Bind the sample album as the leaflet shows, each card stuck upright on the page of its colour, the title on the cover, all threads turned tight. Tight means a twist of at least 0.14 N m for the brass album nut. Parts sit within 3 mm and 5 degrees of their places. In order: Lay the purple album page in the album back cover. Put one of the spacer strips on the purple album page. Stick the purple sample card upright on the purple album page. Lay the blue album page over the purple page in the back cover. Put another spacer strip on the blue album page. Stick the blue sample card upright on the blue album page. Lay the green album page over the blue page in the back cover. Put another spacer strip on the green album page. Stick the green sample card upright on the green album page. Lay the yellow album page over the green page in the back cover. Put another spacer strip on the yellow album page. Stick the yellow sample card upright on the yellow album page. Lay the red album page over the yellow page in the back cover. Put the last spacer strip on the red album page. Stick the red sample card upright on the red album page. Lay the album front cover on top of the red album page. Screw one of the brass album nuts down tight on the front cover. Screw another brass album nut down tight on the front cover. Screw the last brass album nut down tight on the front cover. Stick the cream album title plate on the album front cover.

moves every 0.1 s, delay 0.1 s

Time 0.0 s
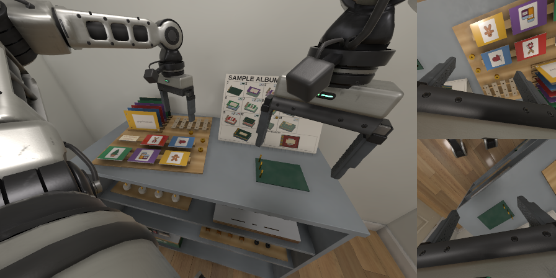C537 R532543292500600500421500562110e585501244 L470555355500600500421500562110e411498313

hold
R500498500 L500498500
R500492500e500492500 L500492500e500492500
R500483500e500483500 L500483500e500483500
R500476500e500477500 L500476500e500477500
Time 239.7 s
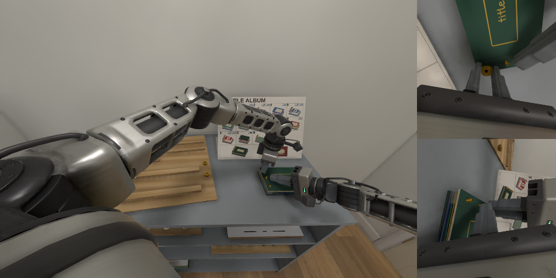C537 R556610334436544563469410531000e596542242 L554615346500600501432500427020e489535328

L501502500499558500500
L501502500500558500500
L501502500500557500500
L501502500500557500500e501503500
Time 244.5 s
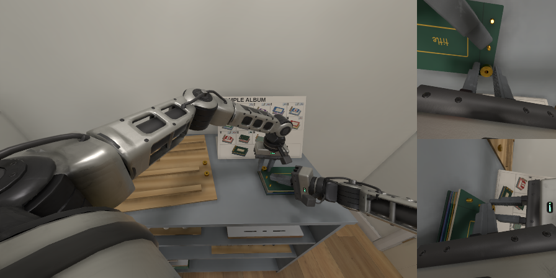C537 R556610333436544563469410531000e596541242 L554615346500600500401500489026e488536328

L501499500500443500500
L500501500500443500500
L500500500500443500500e502496499
L500500499500445500500
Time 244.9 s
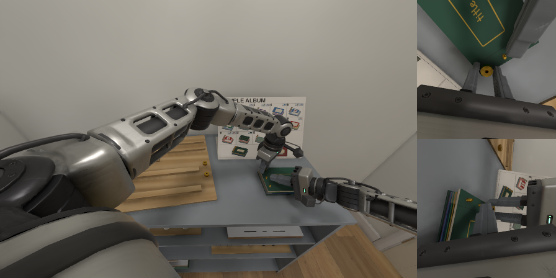C537 R556610333436544563469410531000e596542242 L554615346500600500450500414026e489536327

L500500500500454500500
L500500500500467500500
L500500500500482500500
hold
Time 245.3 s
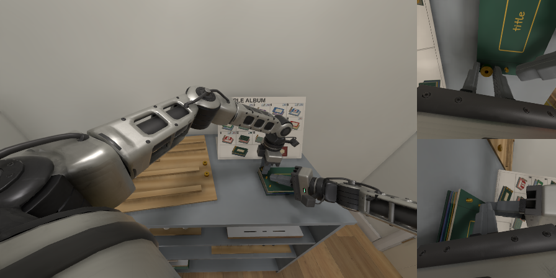C537 R556610333436544563469410531000e596542242 L554615346500600500498500400026e489535327

L500500500500499500500
hold
L500500500500502500492
L500500500500512500500
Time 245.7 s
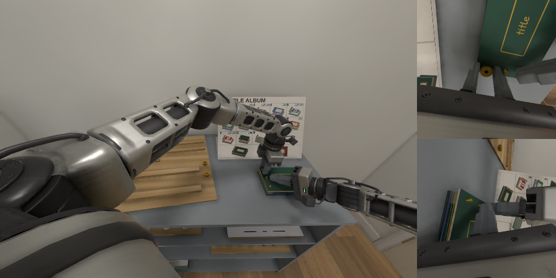C537 R556610334436544563469410531000e596542242 L554615346500600500498500400021e489535327

L500500500500524500500e500499500
L500500500500539500500
L500500500500551500496
L500500500500556500500e498500500
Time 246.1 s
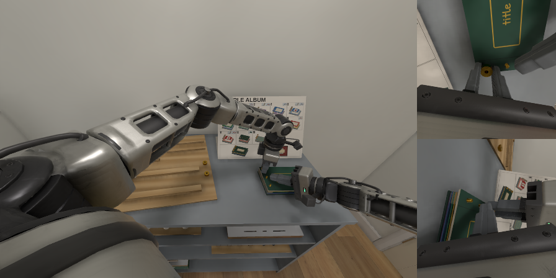C537 R556610333436544563469410531000e596542242 L554615346500600500440500420021e489535327

L500500500500557500500
L500500500500557500500
L500500500499557500500
L500500500499557500500e499501500
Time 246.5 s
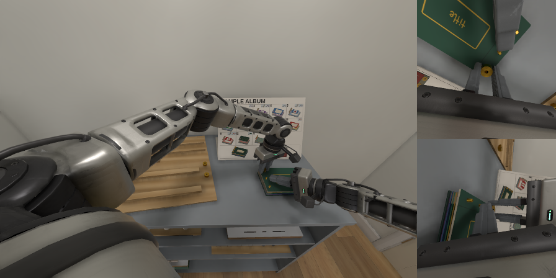C537 R556611333436544563469410531000e596543242 L554616346500600500402500481021e488538327

L500500500500557500500
L500500500500557500500
L500500500500557500500
L500500500500557500500e499502501
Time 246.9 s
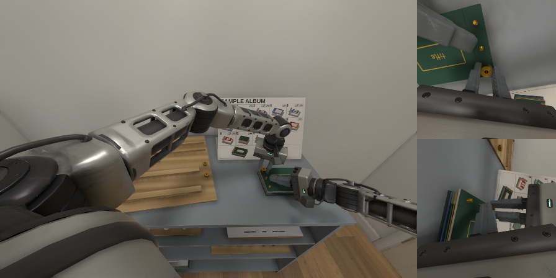C537 R556611333436544563469410531000e596543242 L554616346500600500426500567021e488539328

L500500500500557500500
L500500500500557500500
L500500500500557500500e500500500
L500500500500557500500
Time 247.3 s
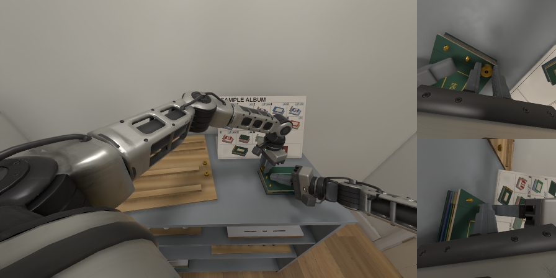C537 R556610333436544563469410531000e596541242 L554615346500600500490500599021e488538328

L500500500500557500500
L500500499499557500500e500500499
L500500499500557500500
L500500500500557500500
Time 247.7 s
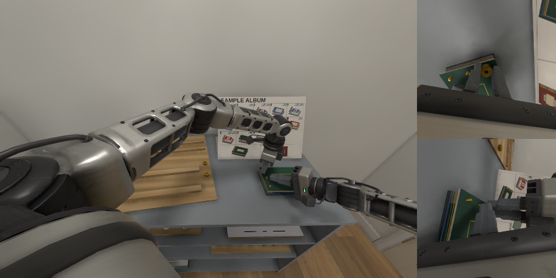C537 R556611334436544563469410531000e596542242 L554616346500600500566500575021e488540328

L500500500500558500500
L500500500500558500500e499500500
L500500500500557500500
L500500500500557500500
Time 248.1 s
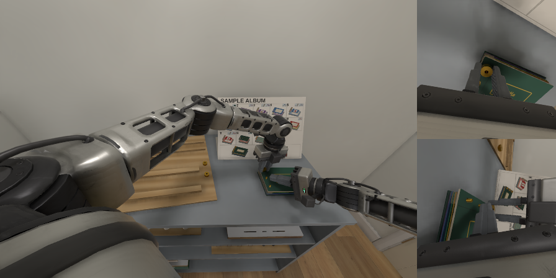C537 R556611334436544563469410531000e596542242 L554616346500600500600500501021e487540328

L500500500499557500500
L500500500499557500500e501501500
L500500500500555500500
L500500500500546499500
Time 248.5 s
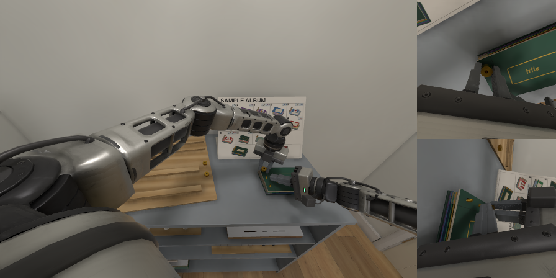C537 R556610333436544563469410531000e596542242 L554615346499600500569500427021e487540328

L500500500500531499510
L500500500500506500506e500497499
L500500500500483500500
L500501500500462500500
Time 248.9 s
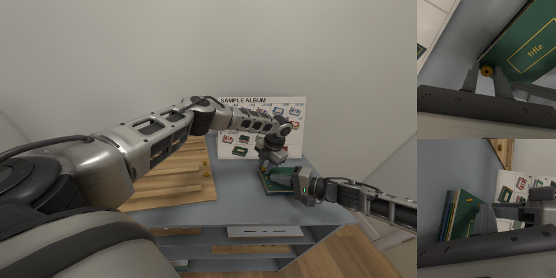C537 R556611334436544563469410531000e596542242 L554616346500600500563500422027e487541328

L499501500500449500500
L500500501500444500500e500496500
L500500500500443500500
L501499500500443500500
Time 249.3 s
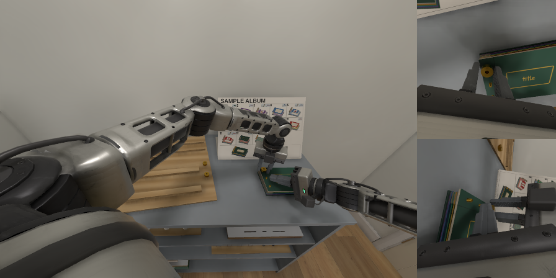C537 R556611334436544563469410531000e596543242 L554616346500600500600500492027e487541328

L500500500500443501500
L500500500500443501500e501497499
L500500499500443500500
L500499500500443500500
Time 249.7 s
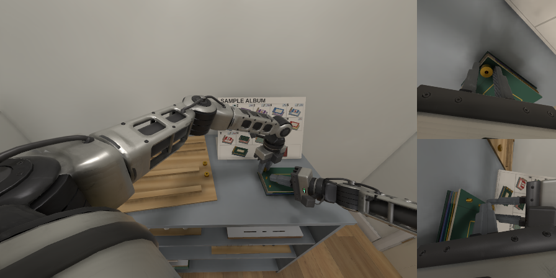C537 R556611334436544563469410531000e596542242 L554616346500600500573500568027e487540328

L500500500500443500500e499497500
L500501500500443500500
L500500500500443500500
L500500500500443500500e501498500
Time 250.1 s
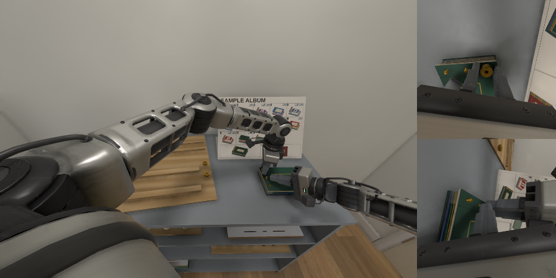C537 R556610334436544563469410531000e596542242 L554616346501600500509500600027e487539328

L500500500500443500500
L500500500500443500500
L500500500500443500500e502498500
L500500500500443500500
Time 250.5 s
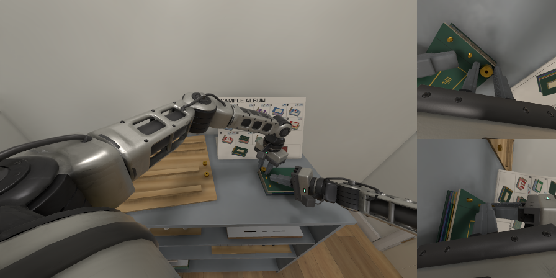C537 R556610333436544563469410531000e596542242 L554616346501600500425500566027e488538328

L500499500500443500500
L500500500500443500500e502495499
L500500501500443500500
L500500500500443500500
